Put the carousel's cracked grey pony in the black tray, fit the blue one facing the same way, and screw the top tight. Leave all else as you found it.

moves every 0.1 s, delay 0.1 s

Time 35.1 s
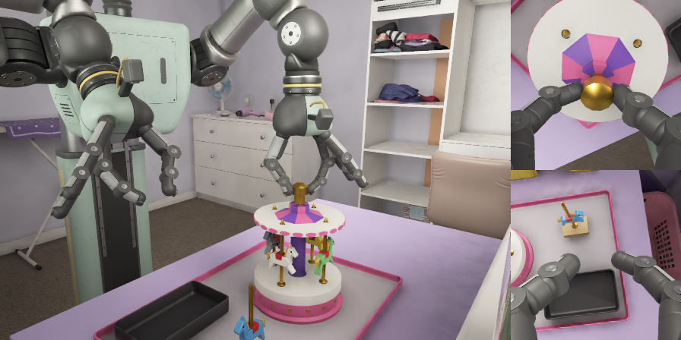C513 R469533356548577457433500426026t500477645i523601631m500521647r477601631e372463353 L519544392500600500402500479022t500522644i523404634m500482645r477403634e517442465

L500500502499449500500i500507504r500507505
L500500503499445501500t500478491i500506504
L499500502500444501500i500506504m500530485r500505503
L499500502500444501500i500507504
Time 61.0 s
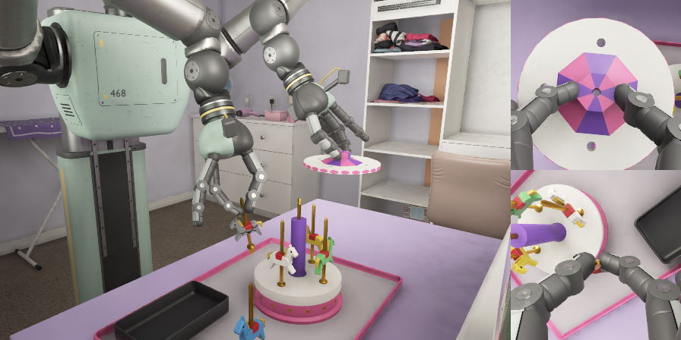C513 R495551391524593471405517475000t500491645i523578644m500509647r477578644e426453370 L542536428548582470441505420026t500523645i523413641m500479646r477423645e535436505

R476506484513536508500e493498497
R476506484511536509500e495500497
R477505485508535509500e497503496
R479505487506531509500e500501499
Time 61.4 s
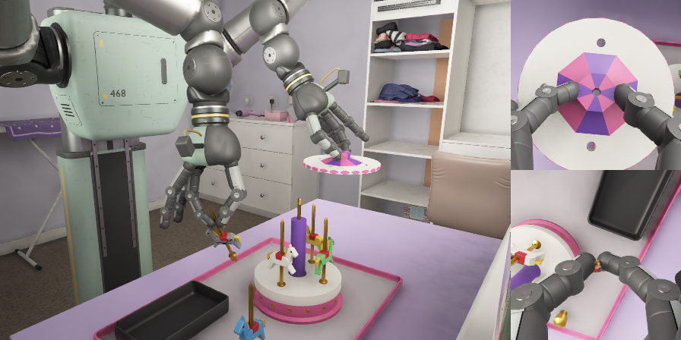C513 R484554384502599484405507531000t500491645i523578644m500509647r477578644e422452368 L542536428548582470441505420026t500523645i523413641m500479646r477423645e535436505

R484504491504523507500e501499501
R490501495502514504500t500507497i500499501m500488495r500499501e502501501
R495500498500506502500t500505498i500501500m500492496r500501500
R498500499500502501500t500504498i500504498m500493497r500504498
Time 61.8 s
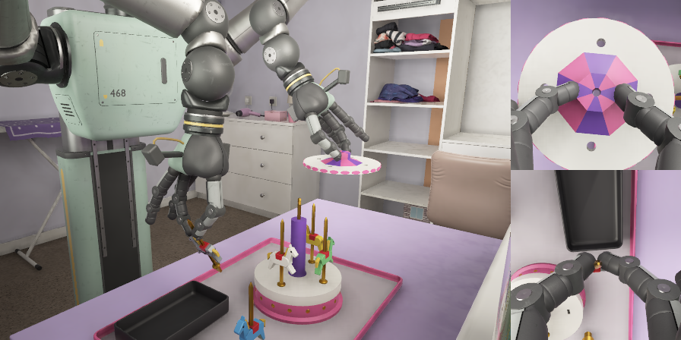C513 R477556380488599493422495563000t500491645i523578644m500509647r477578644e421452367 L542536428548582470441505420026t500523645i523413641m500479646r477423645e535436505

Ri500507497r500507497
Rt500504499i500507497r500507497
R498500500i500506497r500506497
R495503496t500504499i500504498m500493498r500504498
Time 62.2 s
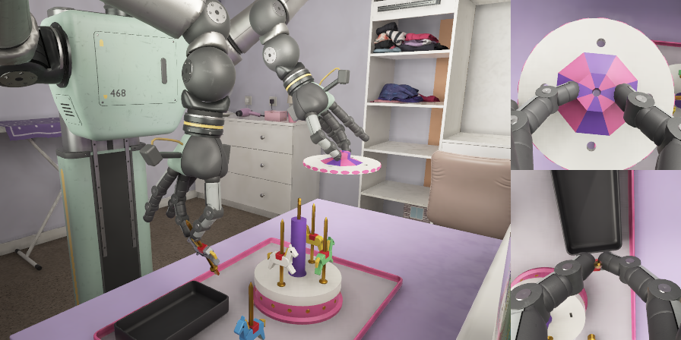C513 R477556380487599493423494564001t500491645i523584642m500509647r477584642e421452367 L542536428548582470441505420026t500523645i523413641m500479646r477423645e535436505

R491507491i500504498m500494498r500504498
R487512486i500503498r500503498
R485517484m500493497
R489521488499500499500
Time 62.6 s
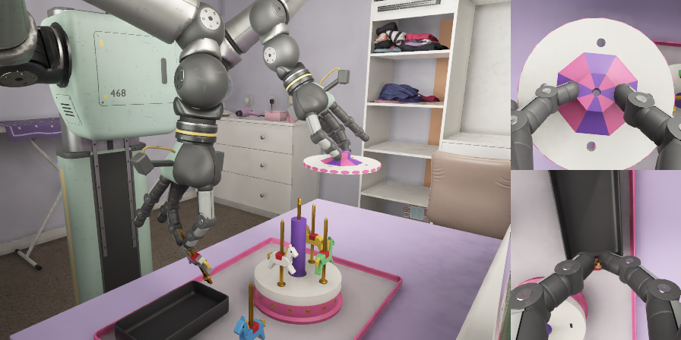C513 R474559376486599493423494564002t500490645i523589640m500510647r477589640e419454365 L542536428548582470441505420026t500523645i523413641m500479646r477423645e535436505

R493523494
R494521495
R492517492
R491514490
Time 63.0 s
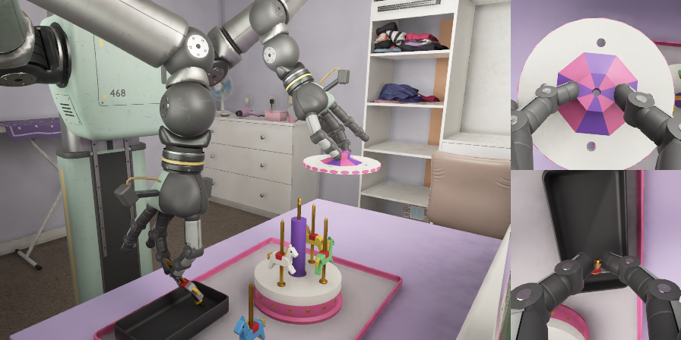C513 R470569372487599492423495564001t500490645i523589639m500510647r477589639e417460362 L542536428548582470441505420026t500523645i523413641m500479646r477423645e535436505

R490514490
R491515490
R492515491
R493516493
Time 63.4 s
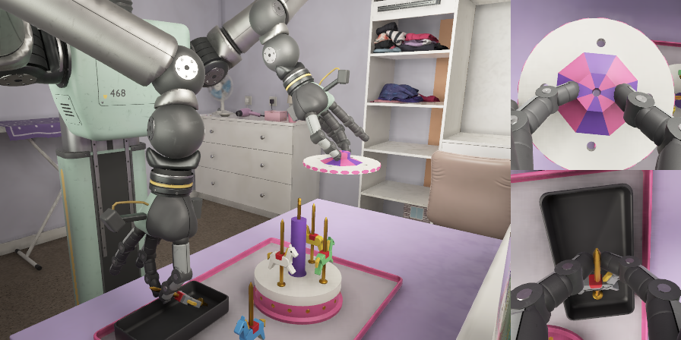C513 R466575367487599492423495564001t500490645i523590639m500509647r477590639e415464359 L542536428548582470441505420026t500523645i523413641m500479646r477423645e535436505

R493517494e497519494
R494518495
R495518495t500503499i500501499m500495498r500501499
R497511497t500501500i500501500m500498500r500501500
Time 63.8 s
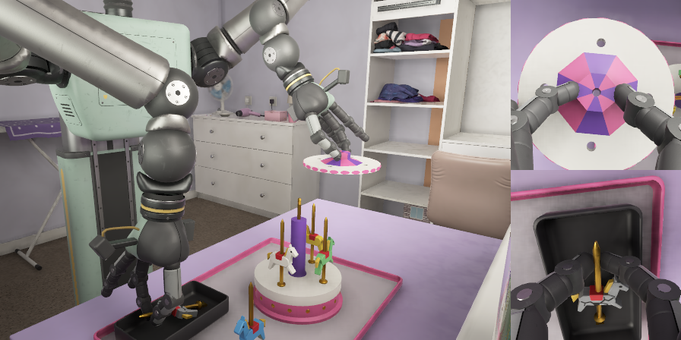C513 R464583364487599492423495564001t500491645i523590639m500509647r477590639e413470357 L542536428548582470441505420026t500523645i523413641m500479646r477423645e535436505

Rt500499500i500500501m500501500r500500501
Ri500499500r500499500
Rt500499500m500501500
Rt500498500m500501500
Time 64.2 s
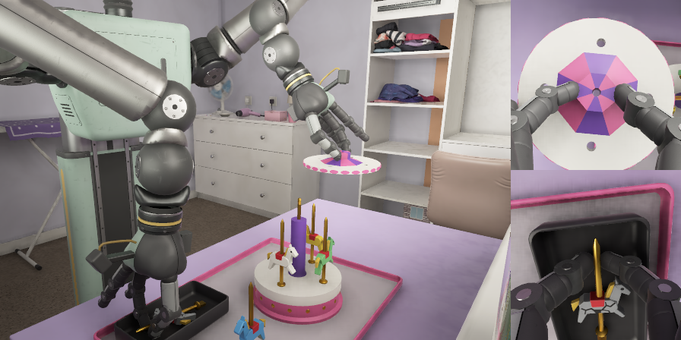C513 R463586363487599492423495564003t500490646i523591638m500510647r477591638e413472356 L542536428548582470441505420026t500523645i523413641m500479646r477423645e535436505

Rt500496500i500497501m500503500r500497501
Rt500493500i500507495m500506500r500507495
Rt500493499i500510493m500506499r500510493
Ri500519486r500519486
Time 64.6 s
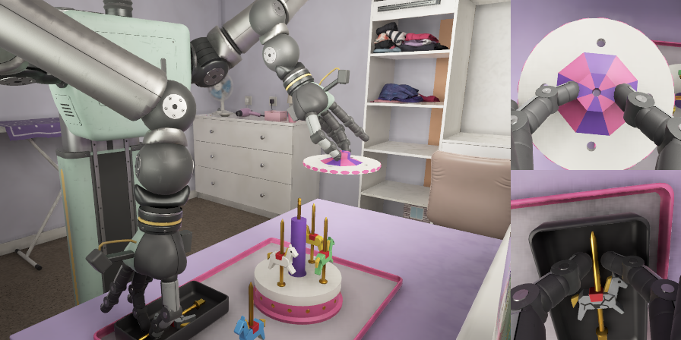C513 R463586363487599492423495564009t500486646i523583643m500513647r477583643e413472356 L542536428548582470441505420026t500523645i523413641m500479646r477423645e535436505

Ri500514489r500514489
Ri500511491m500501500r500511491
hold
Ri500503497r500503497
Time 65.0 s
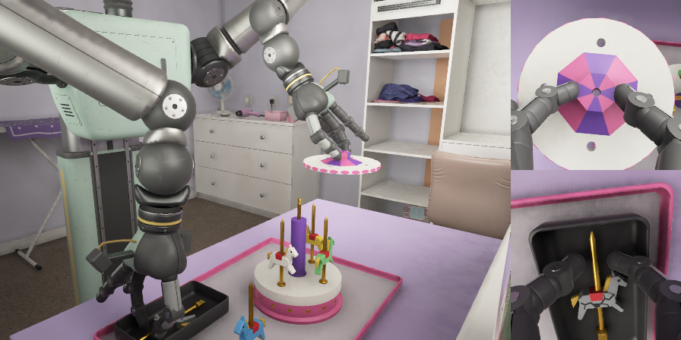C513 R463586363487599492423495564018t500482645i523599632m500517646r477599632e413472356 L542536428548582470441505420026t500523645i523413641m500479646r477423645e535436505

Ri500502498r500502498
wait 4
R500499501
hold
hold
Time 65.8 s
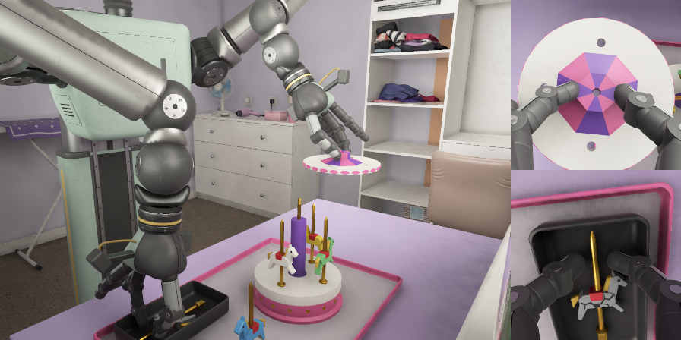C513 R463586363487599492423495564018t500481645i523602629m500517646r477602629e413472357 L542536428548582470441505420026t500523645i523413641m500479646r477423645e535436505

hold
R499493501
R500486501500499500500t500498500m500502500
R503478499499495498500t500497500m500503500
R507474497497489495500
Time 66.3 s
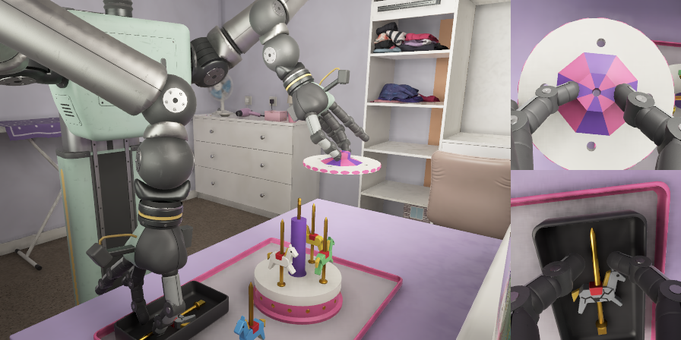C513 R464583364487599492423495563019t500481645i523602629m500517646r477602629e413470357 L542536428548582470441505420026t500523645i523413641m500479646r477423645e535436505

R513476495494479491500 Lt500489496i500499499m500514496
R519480493491471489500e486489498
R521481491488467489500e485496496
R521482490485467490500
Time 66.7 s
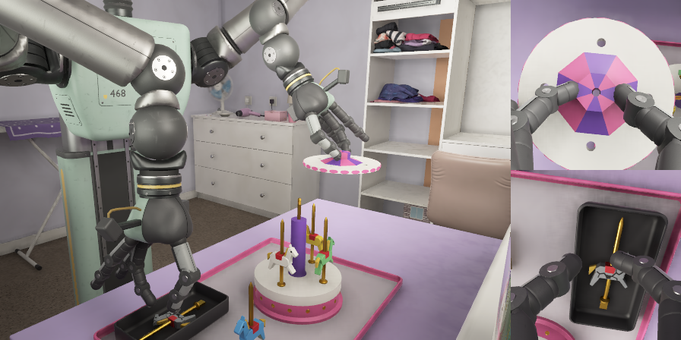C513 R470574361503598482408509538024t500479645i523602629m500520646r477602629e407464356 L542536428548582470441505420026t500523644i523415642m500479646r477423645e535436505

R522482490483468490500
R521482491482469492500e488500497
R521483492480470493500e488506495
R521483491478470494500e489504496
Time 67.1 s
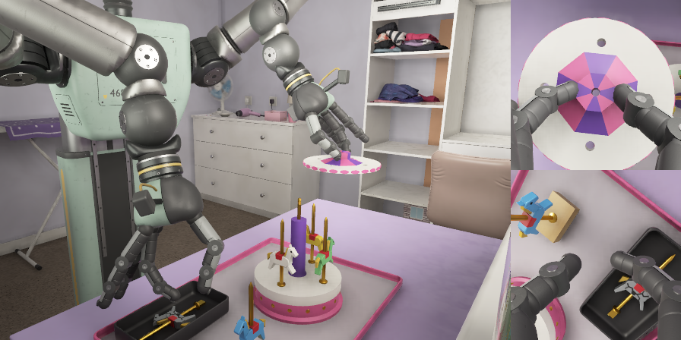C513 R480566356527590467404524487024t500478645i523602629m500520646r477602629e401462355 L542536428548582470441505420026t500523644i523416643m500479646r477423645e535436505

R521483491475471495500e490510495
R521483491474474496500e491512495
R520484491474476497500e492510496
R518485491475479498500e488513495
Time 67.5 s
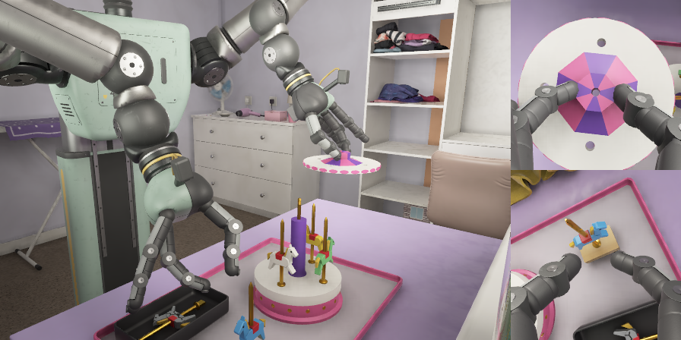C513 R490559352550574454421517441024t500478645i523602629m500520646r477602629e397465353 L542536428548582470441505420026t500523644i523416643m500479646r477423645e535436505

R513489494481485498500e490514495
R508493497488491499500e492513496
R504496499494496499500e496510497
hold
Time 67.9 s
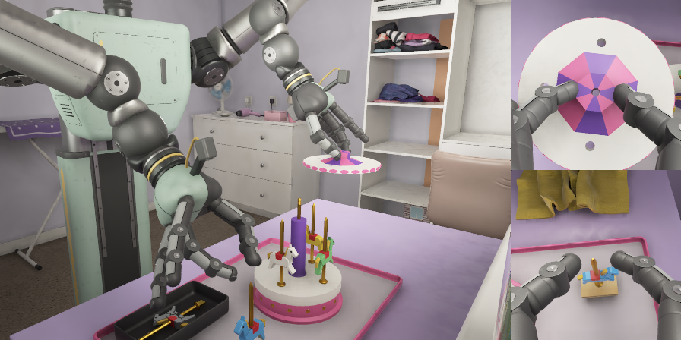C513 R496553349563559449438498422024t500478645i523602629m500520646r477602629e393470352 L542536428548582470441505420026t500523644i523416643m500479646r477423645e535436505

hold
R499499501
R499500501t500501500m500499500
R500503500500499500500m500497499 Lt500490497i500495497m500516495
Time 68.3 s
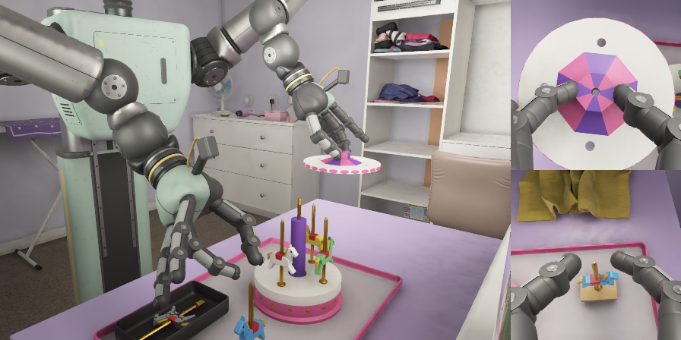C513 R497553349563558448438498421024t500478645i523602629m500520646r477602629e392471351 L542536428548582470441505420026t500523644i523416643m500479646r477423645e535436505

R501508499t500504499i500496503m500494498r500496503
R502512499t500502500i500501500m500498500r500501500
R503515499t500503499i500499501m500497499r500499501e504515498
R502514499499500500500t500500501i500502499m500502501r500502499e500518498
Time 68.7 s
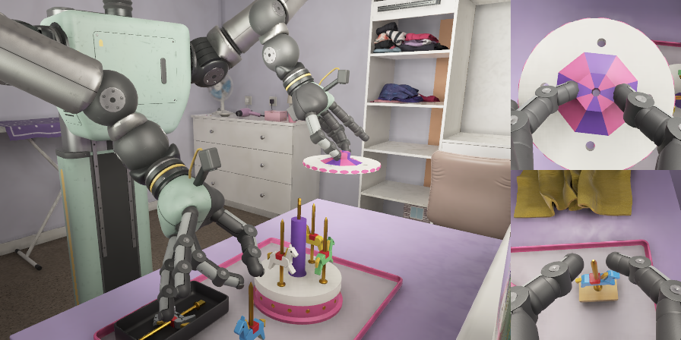C513 R498558348564558449439498421018t500481644i523602630m500517646r477602630e393473351 L542536428548582470441505420026t500523644i523412641m500479646r477423645e535436505

R501512499t500501500i500500501m500498500r500500501e499515499
R501511499t500503499i500495504m500496499r500495504e502512499
R501511500t500500501i500499500m500501501r500500499e503507501
R500507500t500499500i500502498e504504500
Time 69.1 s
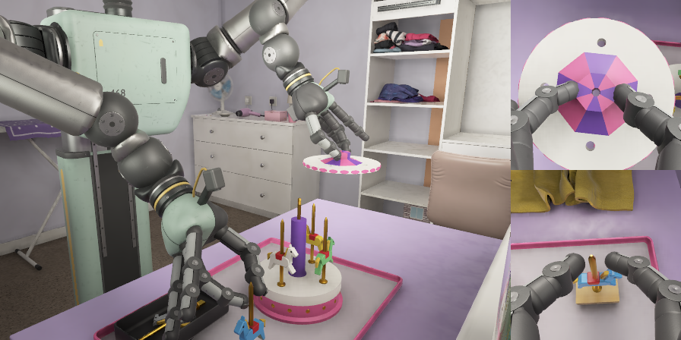C513 R499564347564558449439497421015t500482644i523599633m500514645r477599633e393479350 L542536428548582470441505420026t500523644i523412640m500479646r477423645e535436505

Ri500502498r500502498
Rt500499500i500502498r500502498
Rt500501500i500504496m500498500r500505496
Rt500504500m500495500
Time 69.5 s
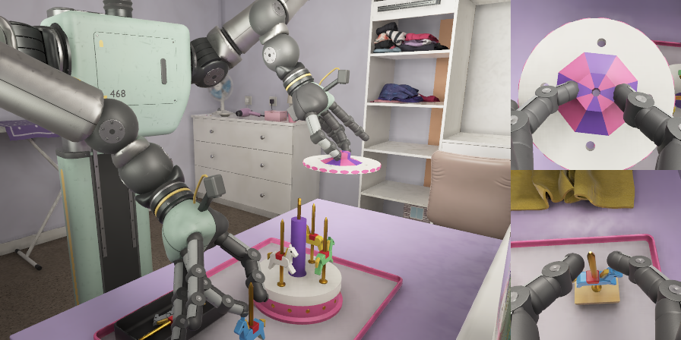C513 R499565347564557449439497421019t500481645i523596635m500517647r477596635e394480350 L542536428548582470441505420026t500523644i523411640m500479646r477423645e535436505

hold
Rt500504500i500506495m500495500
Rt500504500m500495500r500502498
Rt500504500m500495500
